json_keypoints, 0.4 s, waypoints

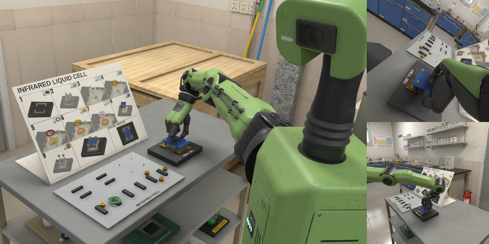R 179 -695 43, -6 3 -100, 70 72 -2, 6, tips 18 32 107, 18 61 108, 6 45 64, -10 43 56. Base. Camera 321 457 658, -12 -90 -42, -99 10 7
{"arm": {"points": [185.7, -698.4, 162.5, 169.7, -704.5, 43.0, 188.1, -685.6, 42.5], "thumb": [17.9, 32.0, 106.9], "index": [18.2, 61.5, 108.0], "middle": [6.5, 45.3, 63.7], "ring": [-9.9, 42.8, 56.2]}, "base": [0.0, 0.0, 0.000]}

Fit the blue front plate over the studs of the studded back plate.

{"arm": {"points": [185.7, -698.0, 162.8, 168.6, -705.4, 43.3, 189.3, -684.2, 42.7], "thumb": [17.8, 28.8, 106.9], "index": [18.0, 64.5, 108.0], "middle": [6.5, 45.3, 64.6], "ring": [-9.8, 42.6, 56.7]}}
